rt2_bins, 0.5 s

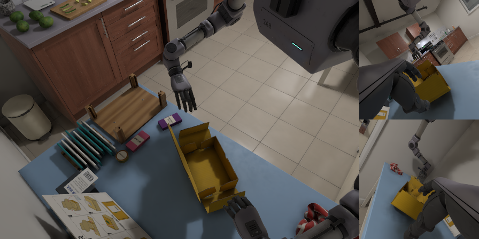R 257 -249 162, 3 44 -90, 7 90 44, 96, tips 15 -9 124, 26 105 125, 5 106 125, -16 104 121, -38 96 106. L 296 249 138, -4 -54 -84, 6 84 -54, 59, tips 15 -10 124, 24 -84 125, 5 -84 125, -14 -84 122, -36 -84 110. Base. Camera 545 431 963, -21 -60 -78, -92 40 -6

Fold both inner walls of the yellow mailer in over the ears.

0 126 132 115 128 128 125 67 128 136 128 127 116 128 128 116 128 129 118 128 130 120 131 130 132 128 128 128 126 97 128 128 128 128 128 128 128 128 128 128 128 128 128 128 128 128 128 128
